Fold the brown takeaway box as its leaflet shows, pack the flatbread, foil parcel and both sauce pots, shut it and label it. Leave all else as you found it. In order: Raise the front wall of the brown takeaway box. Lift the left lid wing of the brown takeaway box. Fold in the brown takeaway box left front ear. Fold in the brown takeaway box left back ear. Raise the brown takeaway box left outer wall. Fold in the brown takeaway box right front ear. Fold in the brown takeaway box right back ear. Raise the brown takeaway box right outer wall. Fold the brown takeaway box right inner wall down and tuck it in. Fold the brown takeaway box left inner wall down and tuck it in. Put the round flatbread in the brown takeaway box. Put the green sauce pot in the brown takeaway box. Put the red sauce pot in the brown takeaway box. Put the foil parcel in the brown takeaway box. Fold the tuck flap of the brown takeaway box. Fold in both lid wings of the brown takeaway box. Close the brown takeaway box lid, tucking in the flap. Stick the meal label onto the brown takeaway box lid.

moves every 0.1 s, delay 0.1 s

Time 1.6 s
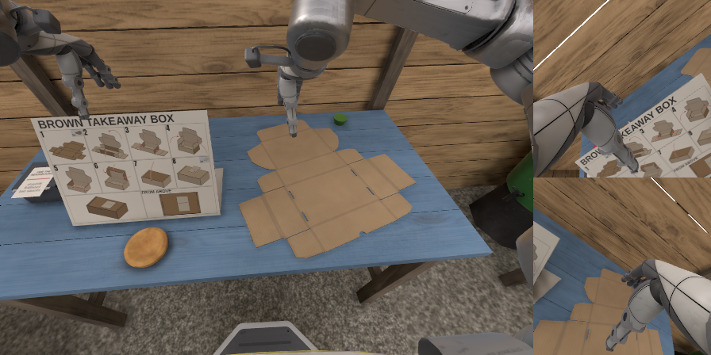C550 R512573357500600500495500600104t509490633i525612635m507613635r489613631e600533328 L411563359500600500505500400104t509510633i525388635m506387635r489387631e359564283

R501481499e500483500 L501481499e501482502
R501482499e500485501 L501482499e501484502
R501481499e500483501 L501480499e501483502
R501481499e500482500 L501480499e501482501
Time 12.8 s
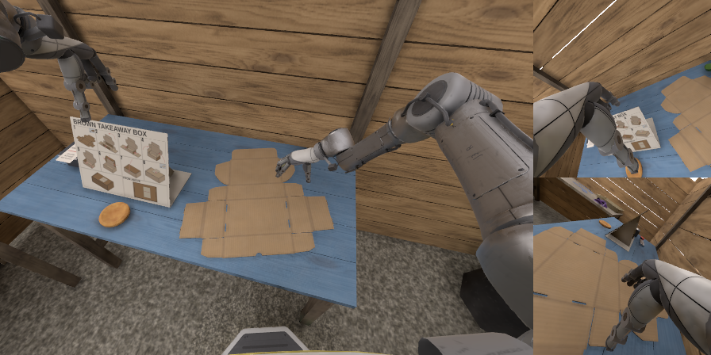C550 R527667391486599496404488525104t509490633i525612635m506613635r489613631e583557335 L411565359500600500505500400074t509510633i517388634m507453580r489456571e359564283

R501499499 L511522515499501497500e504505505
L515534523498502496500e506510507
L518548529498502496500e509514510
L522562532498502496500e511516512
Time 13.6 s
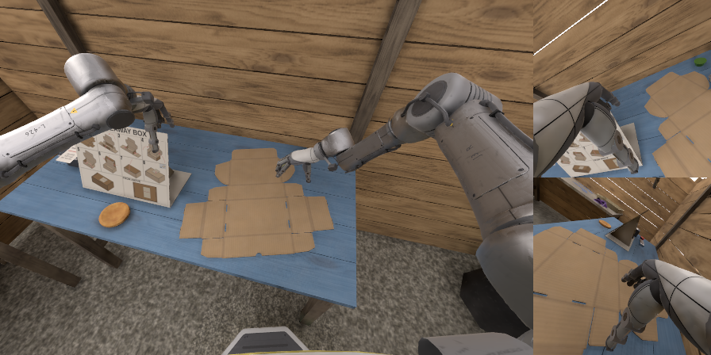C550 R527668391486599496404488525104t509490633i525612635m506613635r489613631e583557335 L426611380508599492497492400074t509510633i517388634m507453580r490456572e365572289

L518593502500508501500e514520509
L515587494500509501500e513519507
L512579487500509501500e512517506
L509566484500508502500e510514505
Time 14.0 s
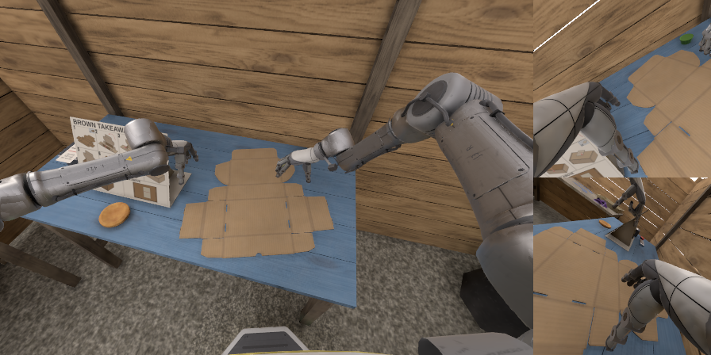C550 R527668390486599496404488525104t509490633i525612635m506613635r489613631e583557335 L433650380505599488486489402074t509510633i517388634m507453580r490456572e370580292

L505552484500507501500e508511504
L503537487499506501500e507508503
L502520492e505505502
L501507496500501500500
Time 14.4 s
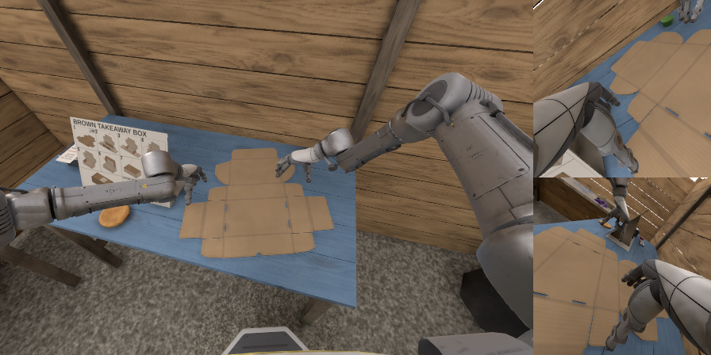C550 R527667391486599496404488525104t509490633i525612635m506613635r489613631e583556335 L435669375502599487477488404074t509510633i517388634m507453580r490456572e373584294

hold
hold
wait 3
L501498498
hold
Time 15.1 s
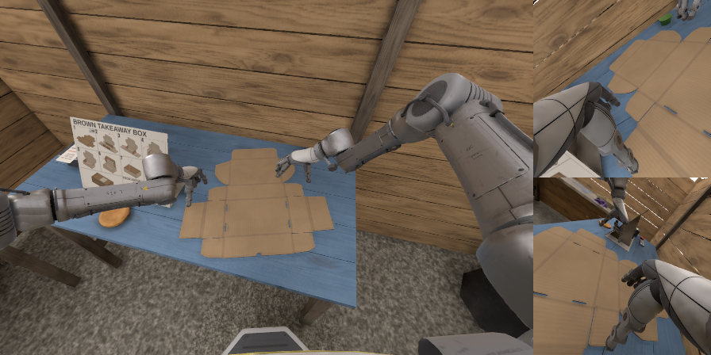C550 R527668391486599496404488525104t509490633i525612635m506613635r489613631e583557335 L435671375502599487476488404074t509510633i517388634m507453580r490456572e373585294

L501498498
hold
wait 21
R500510498 L500510499t500497501i499505502
R500521498e495528498 L500522498t501494501i500509502
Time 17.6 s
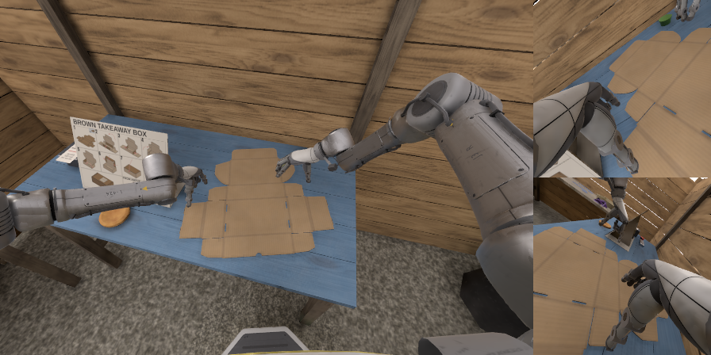C550 R527668391486599496404488525104t509490633i525612635m506613635r489613631e583557335 L435671375502599487476488404074t509510633i517388634m507453580r490456572e373585294

R501526498e497535496 L501526498t502491501i500512501
R501525498e498535494 L501524499501501500500t502490500i500512500
R501523498e497533493 L500523498t502491499i500509498
R500520498e495530493 L500520498t502491498i500509495
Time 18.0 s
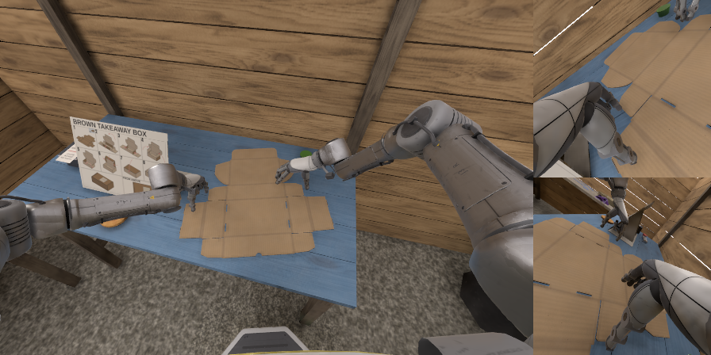C550 R527679390487599496404488524104t509490633i525612635m506613635r489613631e582568333 L435683374502599487475488404055t510499634i516403636m507453580r490456572e376591293

R500515498e494525494 L501515498t502491495i500509492
R500511498e495519494 L501511499t502490492i500510490
R501507497e497515496 L500507497t503490490i500504495
R501504494500501500500e502509496 L501504494t501495495i500504496
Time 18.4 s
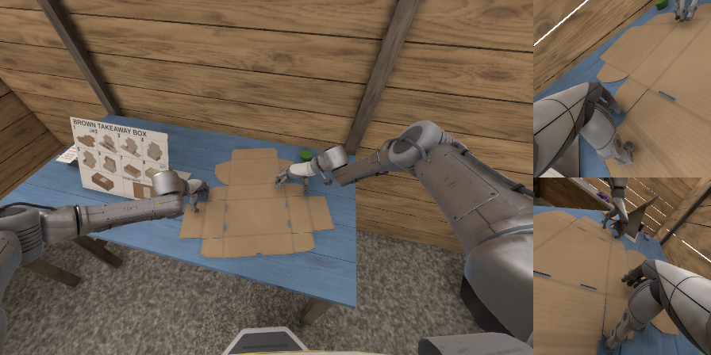C550 R527686390486599496404488524104t509490633i525612635m506613635r489613631e582578331 L435689374502599487475488404036t513486628i516416626m507453580r490456572e379596293

R501502488e509505496 L501501489t501497496
R502500483e515502495 L501501483t500498499
R502498479e517499495 L502499480
R502499478 L502499478t500498503i501505499m500500499r500500499
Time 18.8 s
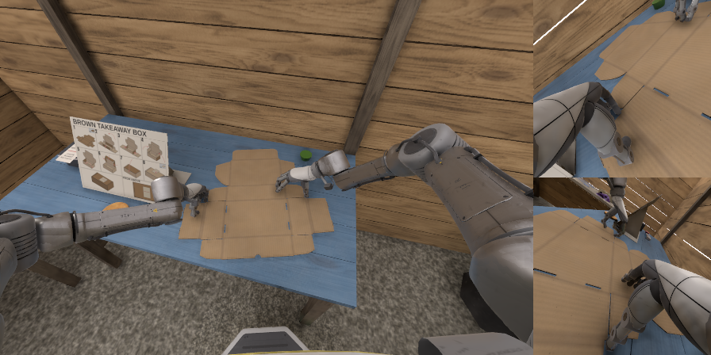C550 R527687385487599496404488525104t509490633i525612635m506613635r489613631e587579329 L435690369502599487475488404030t514482622i516418623m507453580r490456572e377598290

R502500477 L501499478t500496502i501507499m500500497r500500497
R501499477 L501500478t500495501m500500496
R501499478 L501499479t500500498i499497501m500500501r500500501
R501499480 L502499479i499494501
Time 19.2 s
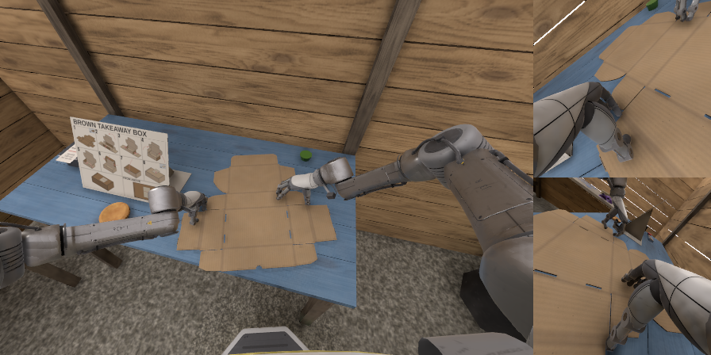C550 R528687376487599496404488525104t509490633i525612635m506613635r489613631e595577326 L436690360502599487475488404023t515477624i517424623m507453577r490456569e373599284

R501498484 L502499484
R501497488 L501497489
R500492494 L501492493
R497487498500499500500 L502486494501499500500
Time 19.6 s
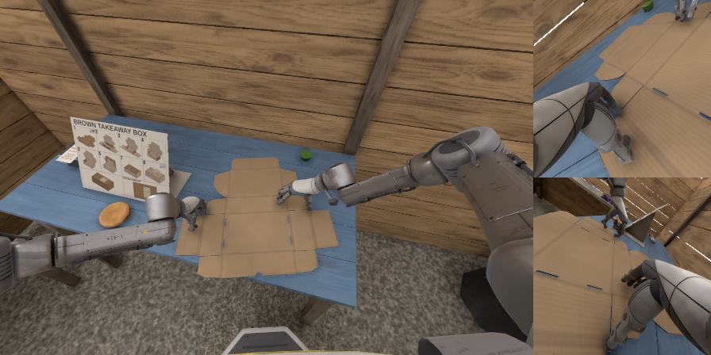C550 R528686370487599496404488525104t509490633i525612635m506613635r489613631e601577324 L436689354502599487475488404029t515480623i516418624m506453580r490456571e371600279

R487486500500497499500 L508482488504498500500i500501500e495499493
R477488501500495498500 L515481479507497500500e496507484
R465493501500493497500 L523483469511495500500e500521473
R457498500500492497500 L529486462514493500500e506532466
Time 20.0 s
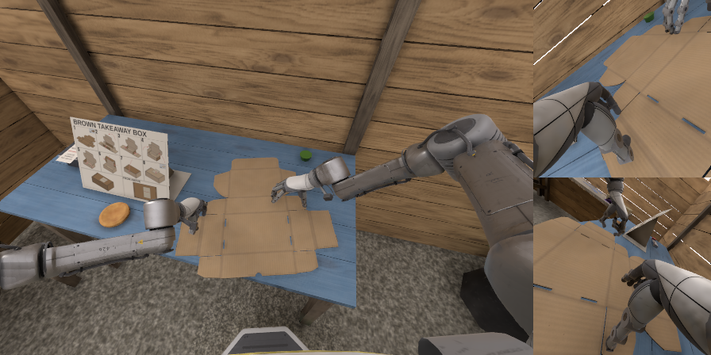C550 R521681371489599496403490520104t509490633i525612635m506613635r489613631e597572327 L440682348502600495479496402028t515480623i516418624m506453580r490456571e368600274

R453500500499492497500 L532489459515493500500
R452501500499492496500 L533491458515493500500
R452502500500491496500 L533496456515493500500
R454502500501491497500 L533501455516493499500e528539458
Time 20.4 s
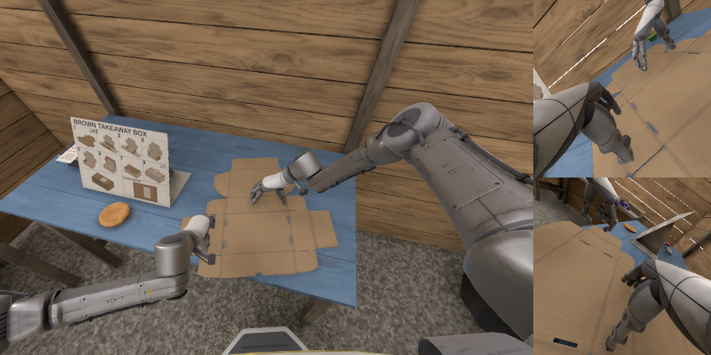C550 R500682371495600493400495508104t509490633i525612635m506613635r489613631e576570334 L454677331502598518489518402028t515480623i516419624m506453580r490456571e373615258

R457502500500492497500 L533506455516493499500e531536459
R462503500500493497500 L532509456515493500500e534532460
R473506500501495498500e468517494 L530512458514493500500e534527464
R485510499e484523492 L527513463512494500500e531521471
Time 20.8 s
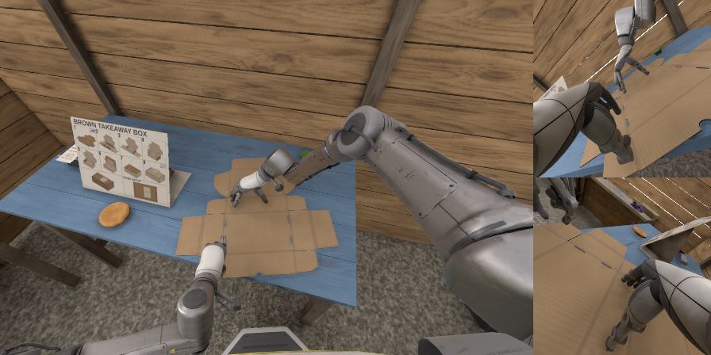C550 R483684372500600493400500495104t509490633i525612635m506613635r489613631e553572336 L467679314499592540500540408028t515480623i516419624m506453580r490456571e385631240

R496512499500499500500e492523492 L521514473509496500500e523514481
R500511499e496520493 L514513483505498500500
R501509499 L506510492502499500500
R502509499 L501506498
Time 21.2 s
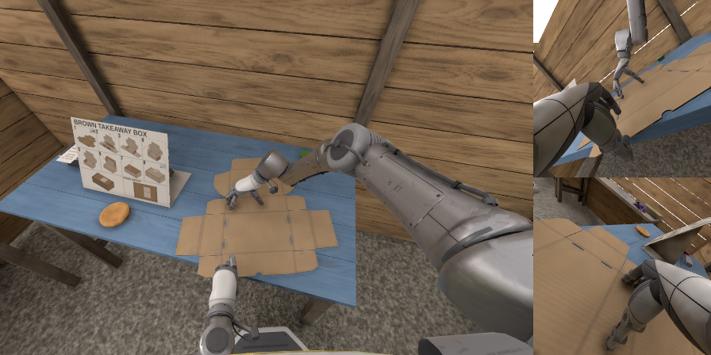C550 R479688372500600493400499494104t509490633i525612635m507612634r489613631e549580333 L474685305497587550505550414028t515480623i516419624m506453580r490456571e395637231

R501509499
R501508498 L500501501
Rm498501502
Rm497502502
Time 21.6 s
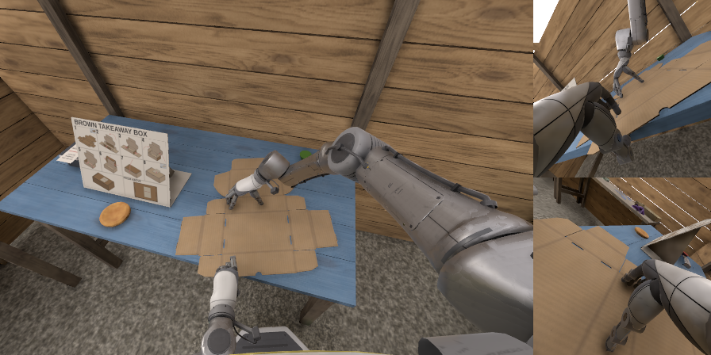C550 R479688373498600493400498494104t509489633i525612635m508612634r489613631e549582333 L474686305497587550505550414028t515480623i516419624m506453580r490456571e396638231

Rm497502503
Rt500502501
hold
Rm496503502 L499500501
hold
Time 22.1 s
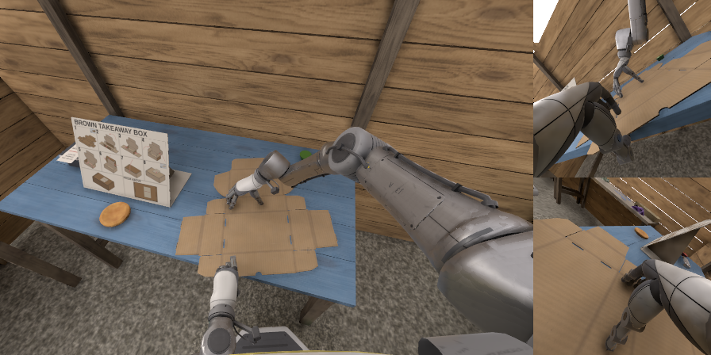C550 R479688373497600494400497494104t509489633i525612635m508612635r489613631e550582333 L474686305497587550505550414028t515480623i516419624m506453580r490456571e396638231

hold
hold
Rm495504501 L499506506
L497513512500501500500
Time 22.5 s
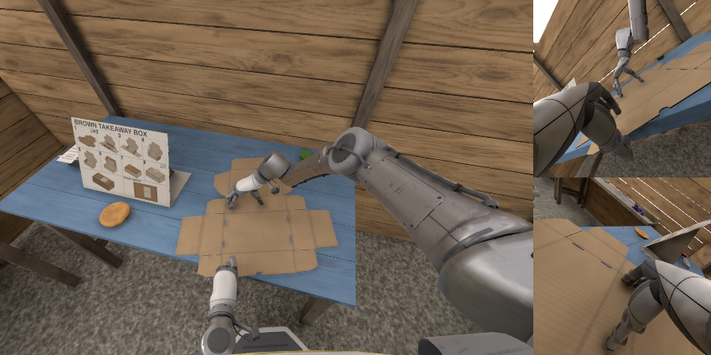C550 R479688373497600494400497493104t509489633i525612635m508612635r489613631e550583333 L474686306497587550505550414028t515480623i516419624m506453580r490456571e396638231

L497514514
L498511513
Rt500502501m495504501 L499504513
L499497513
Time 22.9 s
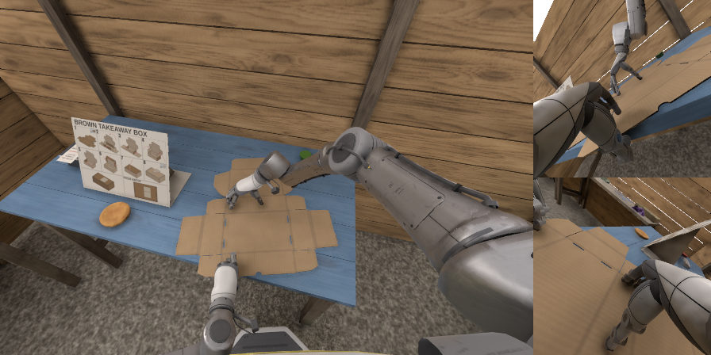C550 R480688373497600494400497493104t509489633i525612635m507612635r489613631e550583333 L473692311497587550504550414028t515480623i516419624m506453580r490456571e397638235

Rm495505501 L499491510498500500500
L499488508496500500500e496497507
L499487508494500499500t501496499e496497509
L499486509493500499500t501493499
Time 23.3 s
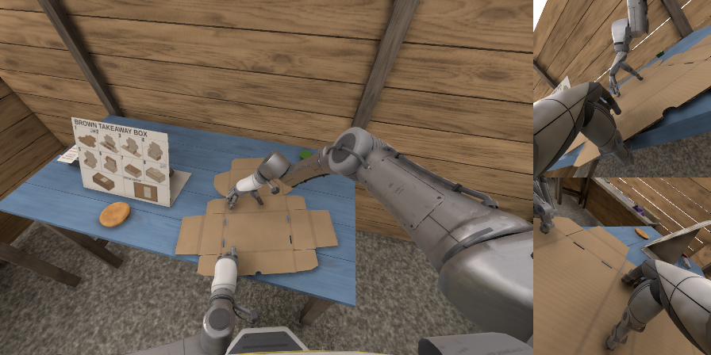C550 R480688373497600494400497493104t509490633i525612635m507612636r489613631e550583334 L473689315497588547504547412034t514486623i516419624m506453580r490456571e396638238

L500478510t502490499
L500470510500500500500t502490499
L499463510504500500500t501494499e497498508
Rm495505500 L499457513506500500500e497497512
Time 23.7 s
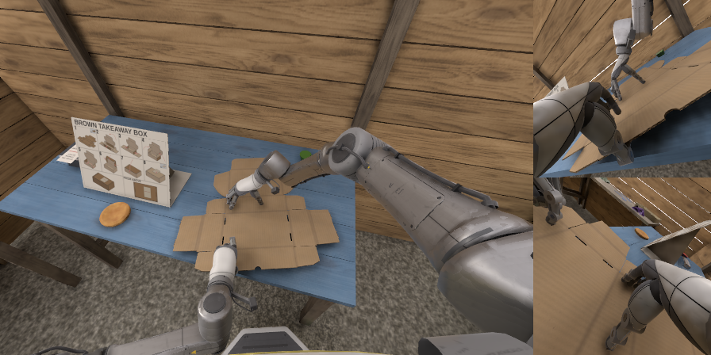C550 R480688373497600494400497493104t509490633i525612635m506613636r489613631e550583333 L473680318498591542504542409029t514481622i516419624m506453580r490456571e394637240

L499454517506500501500t501495499e499497515
L499454521505500501500e500497519
L499457526e502497524
Rm497502501 L498460530t500499500e503497528
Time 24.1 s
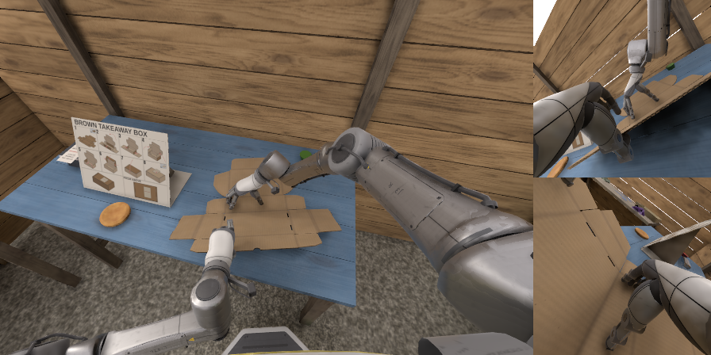C550 R480688373498600494400497493104t509490633i525612635m505615635r489613631e550583333 L472661326497587549504549413026t515478622i516419624m506453580r490456571e393635246

Rm498501501 L498463532501499500500e504495532
L498466534e505494533
Rm499500502 L499474530t500499500e504493529
L499482522t500500499
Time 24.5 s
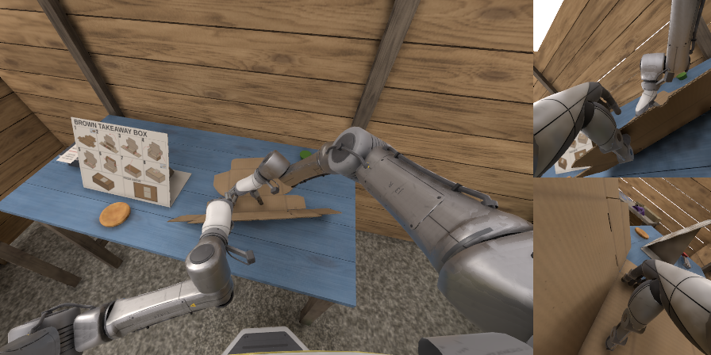C550 R480688373498600494400497493104t509490633i525612635m505615634r489613631e550582333 L472645339497587550505550414027t515478622i516419624m506453580r490456571e395633259

Rm499499502
Rm499499502 L500501497
L501513482t500499500
Rm499498502 L501522472
